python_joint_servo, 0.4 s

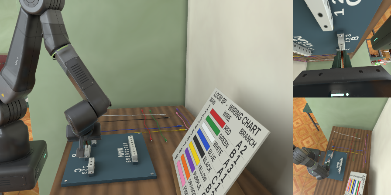R joints 30 38 105 43 71 -147, 352 -61 71, 1 74 -67, -100 1 0, 6. Torso joints 398. Base. Camera 428 -1018 479, 15 96 -25, 99 -16 -1
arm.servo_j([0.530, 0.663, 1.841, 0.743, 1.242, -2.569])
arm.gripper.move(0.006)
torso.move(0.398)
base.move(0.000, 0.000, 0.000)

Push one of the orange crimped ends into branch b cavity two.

arm.servo_j([0.525, 0.664, 1.841, 0.747, 1.239, -2.567])
arm.gripper.move(0.000)
